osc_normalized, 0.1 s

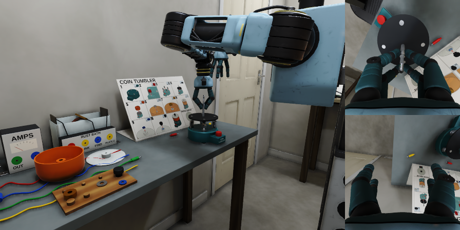R 459 -297 273, 0 0 -100, 0 100 0, 112, tips 19 -66 131, 19 66 131, -19 66 131, -19 -66 131. L 421 -57 148, -2 -1 -100, 86 51 -3, 4, tips 18 10 130, 19 -10 131, -19 -4 130, -19 7 130. Base. Camera -21 740 321, 60 -77 -23, -79 -61 -1

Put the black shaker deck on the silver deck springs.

[0.000, 0.000, 0.000, 0.000, 0.000, 0.000, -1.00, 0.000, 0.000, 0.000, 0.000, 0.000, 0.000, 0.000, 0.000, 0.000, 0.000, 0.000, 0.000, 0.001, 0.000, -0.006, 0.000, 0.000, 0.000, 1.00, 0.000, 0.000, 0.000, 0.000, 0.000, 0.000, 0.000, 0.000, 0.000, 0.000, 0.000, 0.000, 0.000, 0.000, 0.000]
